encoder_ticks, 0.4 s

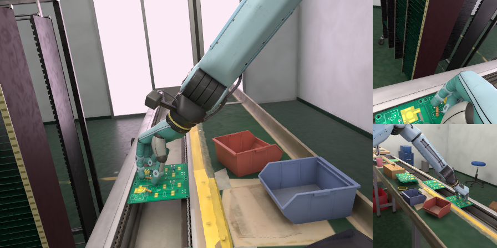R joints -72 58 -33 93 118 5 -48, 742 484 15, 0 34 -94, 100 0 0, 16, tips 15 25 124, 15 69 126, 6 43 74, -10 40 66, -21 39 59. Torso joints 564. Camera 272 809 302, 68 -67 -30, -72 -69 -10
1233,2707,1670,3110,3387,2101,1499,16,15,25,124,15,69,126,6,43,74,-10,40,66,-21,39,59,564

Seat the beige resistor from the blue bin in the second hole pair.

1234,2713,1667,3105,3387,2103,1501,16,15,24,125,15,69,125,6,43,74,-10,40,65,-21,39,59,564
